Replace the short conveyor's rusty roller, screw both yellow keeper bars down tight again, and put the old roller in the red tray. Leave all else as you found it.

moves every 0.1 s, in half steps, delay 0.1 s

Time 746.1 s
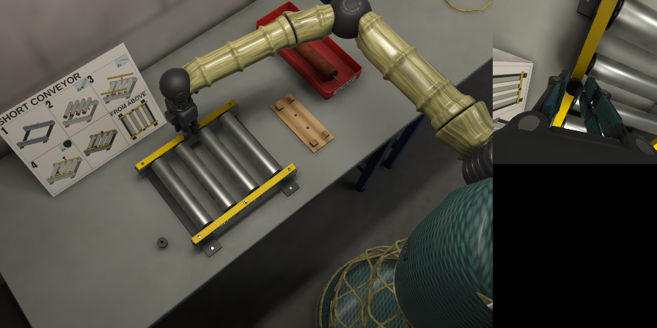C565 R452817421500600500576500435039e564742463

R500498500500410500500
R500498500500402500500e505510503
R500500500500398500500
R500500500502398501500
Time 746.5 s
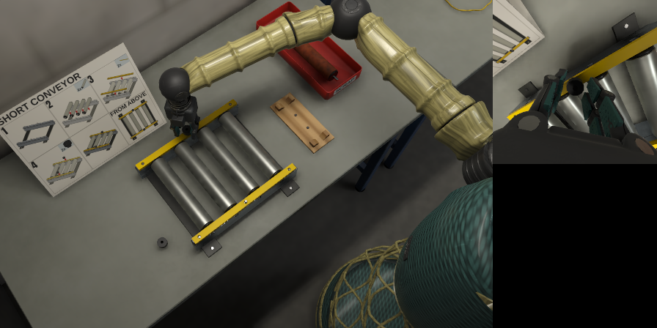C565 R452817421500600500600500501039e564743463

R501500498502396501500
R501500498500398500500
R500500500500398500500e503510502
R500500500502396501500
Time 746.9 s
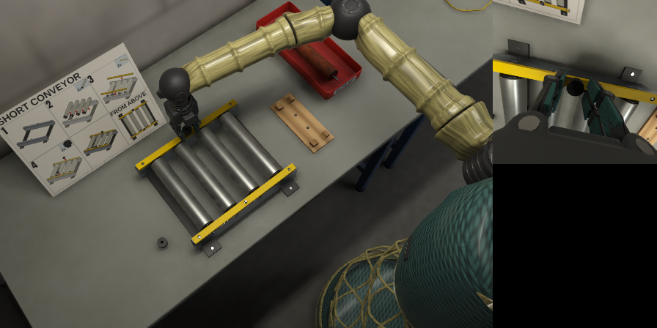C565 R452817421500600500570500571039e564744463

R501500498502398501500
R499496497500398500500
R501498498500398500500e503508502
R500500500500396500500
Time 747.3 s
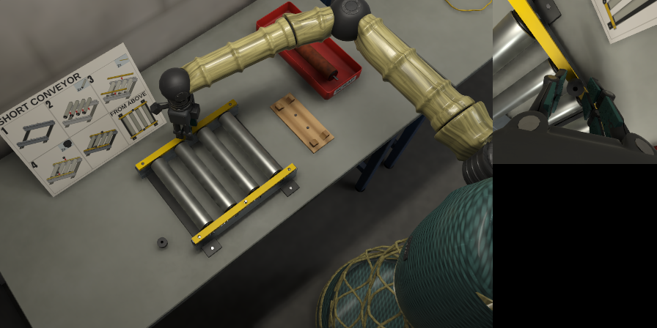C565 R452817421500600500500500600039e564745464

R500500500502396501500
R498498499502398501500
R499500497500398500500e502508501
R500500500500398500500
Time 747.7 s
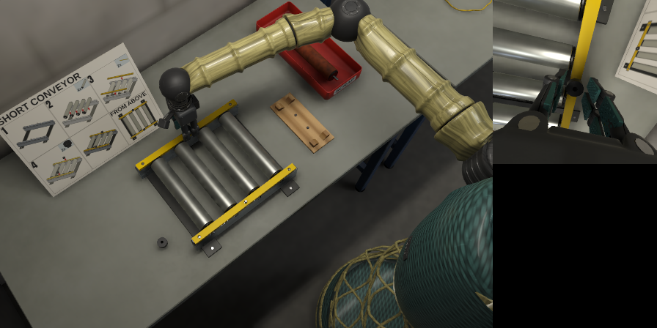C565 R452817421500600500430500571039e564746464

R500500500500396500500
R501500498502398501500
R501498498502398501500e503506502
R500498500500398500500
